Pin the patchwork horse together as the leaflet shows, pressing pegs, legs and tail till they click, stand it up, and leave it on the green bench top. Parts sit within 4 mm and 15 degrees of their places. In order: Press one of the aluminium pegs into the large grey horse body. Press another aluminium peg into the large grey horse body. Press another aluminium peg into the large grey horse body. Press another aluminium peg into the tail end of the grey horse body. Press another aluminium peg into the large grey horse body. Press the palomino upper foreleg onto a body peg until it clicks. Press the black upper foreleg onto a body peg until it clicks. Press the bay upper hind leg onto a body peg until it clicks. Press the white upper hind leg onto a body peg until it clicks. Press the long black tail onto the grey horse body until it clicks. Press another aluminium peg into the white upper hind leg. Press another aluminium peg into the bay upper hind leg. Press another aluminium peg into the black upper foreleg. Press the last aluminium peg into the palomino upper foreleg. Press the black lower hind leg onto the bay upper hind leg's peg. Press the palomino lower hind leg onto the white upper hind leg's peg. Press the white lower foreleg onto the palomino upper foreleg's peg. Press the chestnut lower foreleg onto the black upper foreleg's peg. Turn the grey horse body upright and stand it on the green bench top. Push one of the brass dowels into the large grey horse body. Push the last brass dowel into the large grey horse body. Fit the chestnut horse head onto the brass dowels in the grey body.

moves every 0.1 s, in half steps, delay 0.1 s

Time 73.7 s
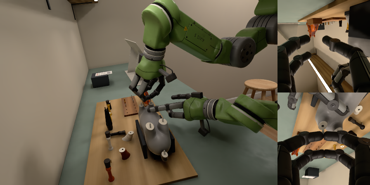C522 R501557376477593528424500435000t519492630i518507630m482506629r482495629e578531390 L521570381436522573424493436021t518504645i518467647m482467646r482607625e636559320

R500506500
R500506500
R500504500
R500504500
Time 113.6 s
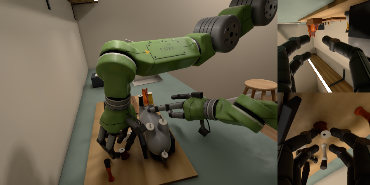C522 R478579342483598514431499427020t518483647i518519646m482517647r482483647e555513372 L521570381436522573424493436021t518504645i518467647m482467646r482607625e636560320

Rt501500500i500501500m500494500r500505500
Rt500499500m500494500r500505500
Rm500494500r500506500
Rm500494500r500506500
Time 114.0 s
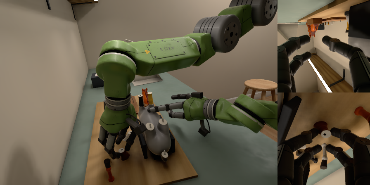C522 R478579342483598514431499427020t519484647i518520647m482510647r482489647e555513372 L521570381436522573424493436021t518504645i518467647m482467646r482607625e636560320

Ri500499500m500495500r500506500
Rt500504499i500495499m500495498r500504498
Rt500511496i500486495m500487493r500512493
Rt500517493i500478491m500479488r500520488
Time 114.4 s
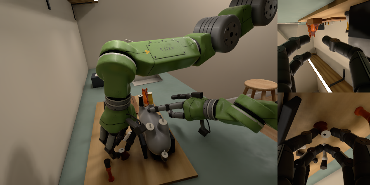C522 R478579342483598514431499427018t518484647i518519647m482506647r482493647e555513372 L521570381436522573424493436021t518504645i518467647m482467646r482607625e636560320

Rt500517492i500477490m500478487r500522488
Rt500516493
Rm500479488
R500500500
R500496500
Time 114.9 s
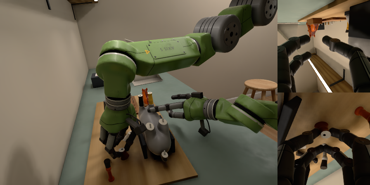C522 R478579342483598514431499427014t518486646i518517646m482505646r482494645e555513372 L521570381436522573424493436021t518504645i518467647m482467646r482607625e636560320

R500484500
R500470500
R502450500
R500432502
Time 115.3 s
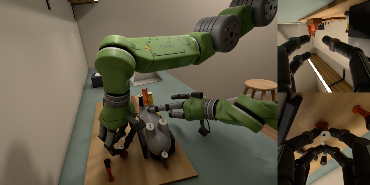C522 R478576342483598514431499427014t518486646i518516646m482505646r482494645e555513372 L521570381436522573424493436021t518504645i518467647m482467646r482607625e636560320

R500418502
R502410500
R508412499502494500500
R516428499502488498500
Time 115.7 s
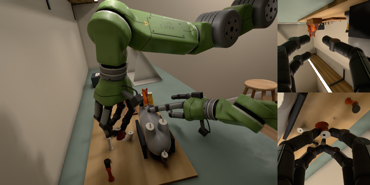C522 R478559342483597514431498427014t518486646i518516645m482505646r482494645e555509372 L521570381436522573424493436021t518504645i518467647m482467646r482607625e636560320

R524448500500482498500e514486503 Le500502498
R532468499500474498500
R540484499502468498500
R542490499502466498500
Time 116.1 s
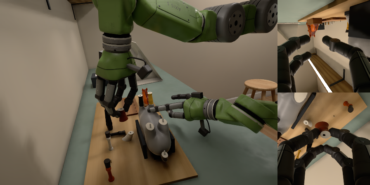C522 R483547342481598512442498419014t518486646i518516645m482505646r482494645e558507373 L521570381436522573424493436021t518504645i518467647m482467646r482607625e636560320

R544494498500464498500
R544496498500464498500
R544496500502464498500
R542494499502466498500
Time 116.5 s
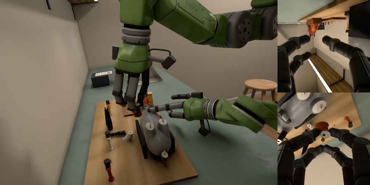C522 R493545341479598507465499406014t518486646i518516645m482505646r482494645e566512376 L521570381436522574424493436021t518504645i518467647m482467646r482607625e636560320

R542494497500466496500
R544494498500464496500
R540496497500468498500
R530496498500474498500
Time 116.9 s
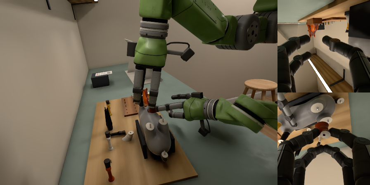C522 R502543341479598501491499400014t518486646i518516645m482505646r482494645e573515379 L521570381436522574424493436021t518504645i518467647m482467646r482607625e636560320

R520500500500482498500
R510508499
R504510498500498498500
R500508500
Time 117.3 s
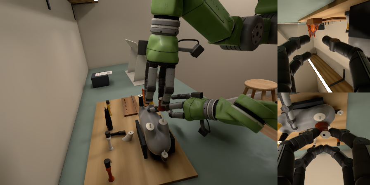C522 R507544341480598498505499400014t518486646i518516645m482505646r482494645e576516381 L521570381436522573424493436021t518504645i518467647m482467646r482607625e636560320

R498506502
hold
R500500500
hold
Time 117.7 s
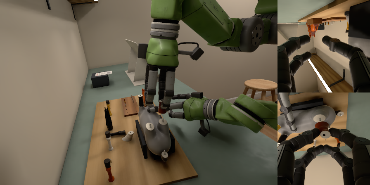C522 R507545340480598498505499400014t518486646i518516645m482505646r482494645e576517381 L521570381436522573424493436021t518504645i518467647m482467646r482607625e636560320

hold
R502514502510506501500
R502524504518514501500
R502520502514512501500
R502510500508506503500
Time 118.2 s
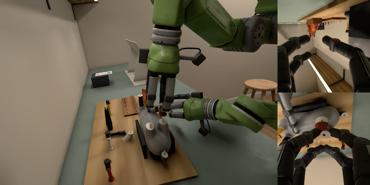C522 R507548341480598507499507400014t518486646i518516645m482505646r482494645e577517379 L521570381436522573424493436021t518504645i518467647m482467646r482607625e636560320

R500506500
R500504502502502500500
R500504502
R500506500
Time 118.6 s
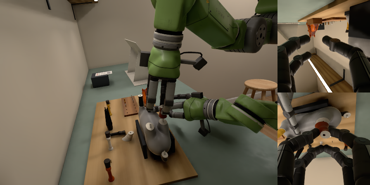C522 R507549342479597510497510401014t518486646i518516645m482505646r482494645e577517378 L521570381436522573424493436021t518504645i518467647m482467646r482607625e636560320

R500506500
R500506500
R500506500
R500506500
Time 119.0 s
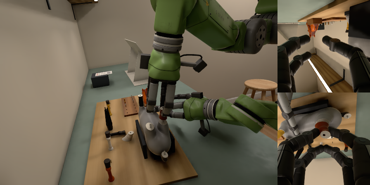C522 R507551341480597510497510401014t518486646i518516645m482505646r482494645e577518378 L521570381436522573424493436021t518504645i518467647m482467646r482607625e636560320

R500506500t500517492i500480492
R500508500
hold
hold
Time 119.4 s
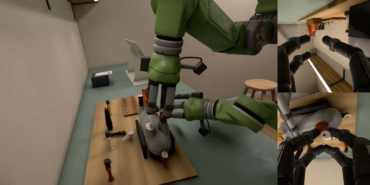C522 R507552341479597510497510401014t518486646i518516646m482505646r482494645e577519378 L521570381436522573424493436021t518504645i518467647m482467646r482607625e636560320

hold
R500502500
R500506500
R500506500
R500504500
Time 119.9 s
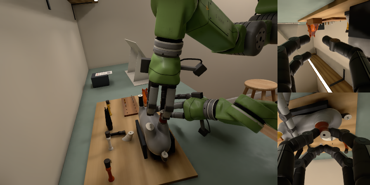C522 R507553341480597510497510401014t518486646i518516646m482505646r482494645e577519378 L521570381436522573424493436021t518504645i518467647m482467646r482607625e636560320

hold
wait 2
Rt500508497i500489497m500489495r500511495
Rt500499500i500499500m500499500r500501500
R502500502i500501500m500501500r500499500
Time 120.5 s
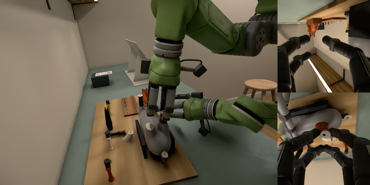C522 R507553341479597510497510401015t518486646i518517646m482505646r482494646e577520378 L521570381436522573424493436021t518504645i518467647m482467646r482607625e636560320

Rt500499500i500501500m500501500r500499500
Rt500499499i500502499m500502499r500498499
Rt500497500i500502500m500502500r500498500
Rt500492500i500510500m500513500r500487500
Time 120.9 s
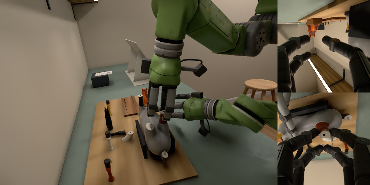C522 R508553342479597510497510401019t518484646i518519646m482507646r482492646e578520378 L521570381436522573424493436021t518504645i518467647m482467646r482607625e636560320

Rt500491501i500511501m500517501r500485501
Rt500494500i500508500
Ri500502500m500509500r500492500
Ri500498500
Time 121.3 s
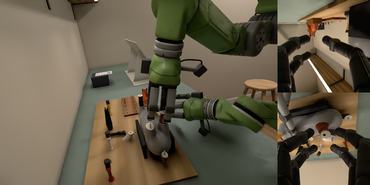C522 R508553342479597510497510401037t518475647i518528646m482522647r482478647e578520378 L521570381436522573424493436021t518504645i518467647m482467646r482607625e636560320

Ri500496501r500498500
hold
Ri500498500
hold
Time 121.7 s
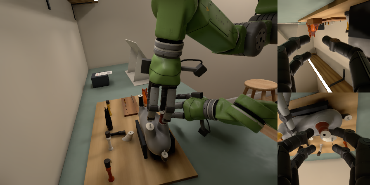C522 R508553342479597510497510401033t518475646i518525647m482524646r482475646e578520378 L521570381436522573424493436021t518504645i518467647m482467646r482607625e636560320

hold
R500498500
R500494500
R500484500
R500474500
R500474500
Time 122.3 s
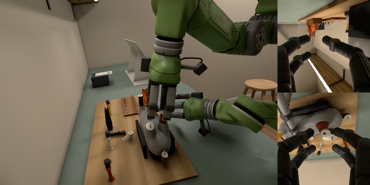C522 R508551342479597510497510401033t518475646i518525646m482524646r482475646e577518378 L521570381436522573424493436021t518504645i518467647m482467646r482607625e636560320

R498484498
R498494496
hold
R500500500
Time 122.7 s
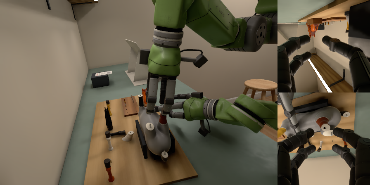C522 R507548341479597510497510401033t518475646i518525646m482524646r482475646e577516378 L521570381436522573424493436021t518504645i518467647m482467646r482607625e636560320

hold
hold
R500502502t500505500i500495500m500495500r500505500
R500504500
R500504500r500505500
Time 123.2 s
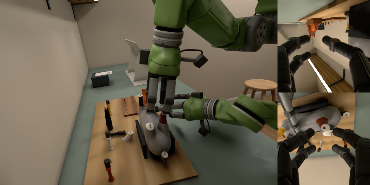C522 R507548341479597510497510401029t518477646i518523646m482523646r482477647e577516378 L521570381436522573424493436021t518504645i518467647m482467646r482607625e636560320

Rt500505500i500495500m500495500r500505500
Rt500505500i500495500m500495500r500505500
Ri500495500r500505500
Rt500505500i500495500m500495500r500505500
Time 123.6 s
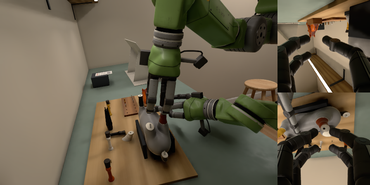C522 R507548341479597510497510401017t518484646i518517647m482517647r482483647e577516378 L521570381436522573424493436021t518504645i518467647m482467646r482607625e636560320

Rt500505500i500495500m500495500r500505500
Ri500495500m500495500r500505500
Rt500505500i500495500m500495500r500505500
Rt500505500i500495500m500495500r500505500
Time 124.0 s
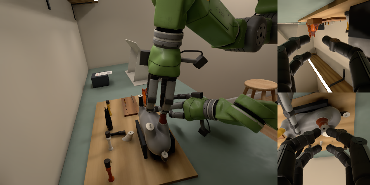C522 R507548341479597510497510401007t518489646i518512647m482512647r482488647e577516378 L521570381436522573424493436021t518504645i518467647m482467646r482607625e636560320

Ri500495500m500495500r500505500
Rt500505500i500495500m500495500r500505500
Rt500504498i500494497m500494497r500506497
R500504500t500518490i500474485m500475485r500526485
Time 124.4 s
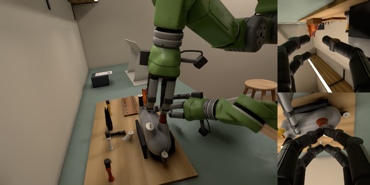C522 R507548341479597510497510401000t518494647i518507647m482507647r482493647e577516378 L521570381436522573424493436021t518504645i518467647m482467646r482607625e636560320

R500506500t500524485i500466477m500466477r500534477
R500510502t500517491i500475486m500476486r500524486
R500514502t500509495i500486493m500486493r500513493
R500516504t500501499i500497499m500497499r500503499
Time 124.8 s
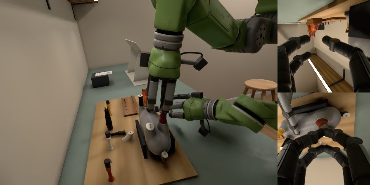C522 R507549341479597510497510401000t518495646i518505645m482505645r482495646e577517378 L521570381436522573424493436021t518504645i518467647m482467646r482607625e636560320

R500520504t500501499i500498500m500498499r500502499
R498520504t500517490i500477487m500476486r500524485
Rt501533477i500460468m500458465r500542464
Rt501540467i500452452m500451449r500549448
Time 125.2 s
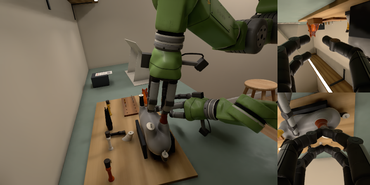C522 R508550341479597510497509400000t518493646i518504644m482505645r482495645e577518378 L521570381436522574424493436021t518504645i518467647m482467646r482607625e636560320

Ri500453453m500451450r500549450
Rt500539468i500453454m500452451r500549451
R498516500m500452452
R498518502m500451452
R498522502t500538471i500454458m500453455r500548455
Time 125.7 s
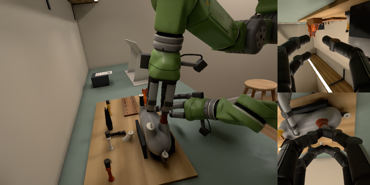C522 R507550341479597510497510401000t518495645i518503643m482504644r482496644e577518378 L521570381436522573424493435021t518504645i518467647m482467646r482607625e636560320

R498526502t500535475i500457464m500455461r500545461
R496528502t500532478i500461469m500459467r500541467
R496530504t500529482i500464475m500463473r500538472
Rt500525486i500469480m500467478r500533478
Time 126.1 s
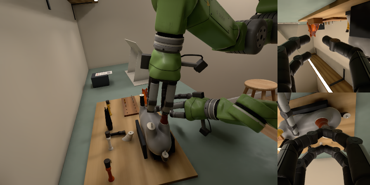C522 R508550341479597510497509400000t518495645i518503643m482505645r482496645e577518378 L522570381436522573424493435021t518504645i518467647m482467646r482607625e636560320

Rt500521489i500473485m500472483r500529483
Rt500517492i500479489m500477487r500523487
Rt500513495i500484494m500482492r500518492
Rt500514494m500482491r500518490
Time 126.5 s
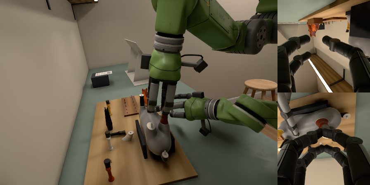C522 R508550341479597510497509400000t518494646i518503643m482505646r482495646e577518378 L521570381436522573424493436021t518504645i518467647m482467646r482607625e636560320

R496526504t500513494i500485494m500482491r500518491
R496516502t500505497i500495498m500492495r500508495
R496506500t500491500i500511502m500508499r500492499
R498498500t500485500i500520503m500517500r500483500
R500490498t500486500m500516501r500483501
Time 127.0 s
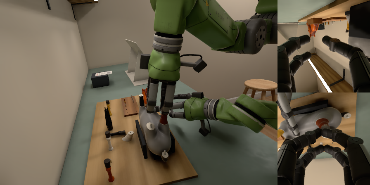C522 R507550341480597511497510401000t518489646i518504643m482508645r482493645e577518378 L521570381436522573424493435021t518504645i518467647m482467646r482607625e636560320

R504486496t500491501i500521504m500512502
R502484498i500517503
R500474500i500506501
R494470506498500500500i500499500
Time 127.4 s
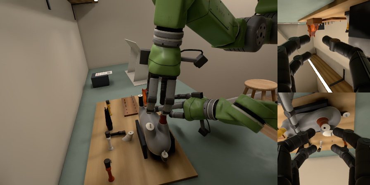C522 R507547341479597510497510401033t518477647i518526647m482522647r482478646e577516378 L521570381436522573424493436021t518504645i518467647m482467646r482607625e636560320

R477478516496500498500
R455492531496500494500
R436508543495500492500i500498500
R426518550493500493500e448490524
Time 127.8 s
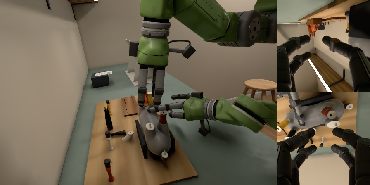C522 R501543345482598508497508400031t518477647i518524647m482522647r482477646e573512378 L521570381436522574424493436021t518504645i518467647m482467646r482607625e636560320

R424526552491502493500
R430530549491502493500
R443542540492500495500
R458556529496500498500
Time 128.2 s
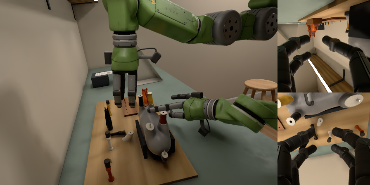C522 R486549356489599502496502400030t518477647i518523647m482522647r482477646e561510383 L521570381436522573424493435021t518504645i518467647m482467646r482607625e636560320

R473572516498500498500
R485578507498500500500
R496574504
R500562500
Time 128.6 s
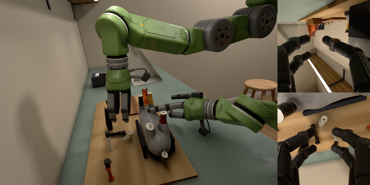C522 R480565359491600501496501400030t518477647i518523647m482522647r482477646e557515386 L521570381436522573424493435021t518504645i518467647m482467646r482607625e636560320

R502544498
R500530498
R500520500
R500510500
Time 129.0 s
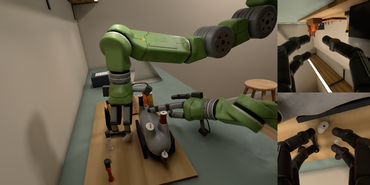C522 R480574359490600501496500400030t518477647i518523647m482522647r482477646e558520386 L521570381436522573424493436021t518504645i518467647m482467646r482607625e636560320

hold
hold
R502512498
R502524498
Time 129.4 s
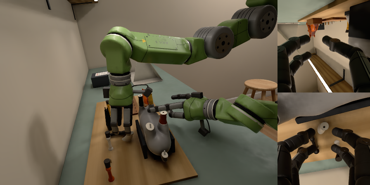C522 R480574359490599501496500400030t518477647i518523647m482522647r482477646e558520386 L521570381436522573424493436021t518504645i518467647m482467646r482607625e636560320

R502528498502502500500
R500522500
R500514500
R498508500
